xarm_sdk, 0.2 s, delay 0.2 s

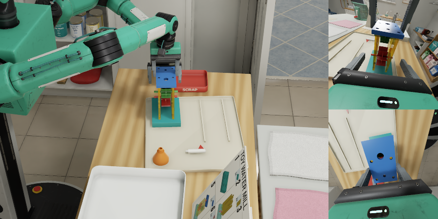R 556 193 1040, 0 0 -100, -97 -23 0, 73. L 541 254 965, 21 -94 -26, -98 -22 0, 106. Base. Camera 902 -1495 2187, -16 78 -61, 98 20 -1
right.set_servo_cartesian([556.5, 193.0, 1039.7, -180.0, -0.2, -76.8])
right.set_gripper_position(562)
left.set_servo_cartesian([540.7, 254.1, 964.6, -179.5, -74.8, -77.8])
left.set_gripper_position(817)
base.move(0.0, 0.0, 0.0)

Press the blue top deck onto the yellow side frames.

right.set_servo_cartesian([556.4, 192.2, 1031.2, -180.3, -0.2, -76.8])
right.set_gripper_position(488)
left.set_servo_cartesian([541.2, 254.1, 964.1, -179.6, -74.8, -77.6])
base.move(-0.1, 0.0, 0.0)
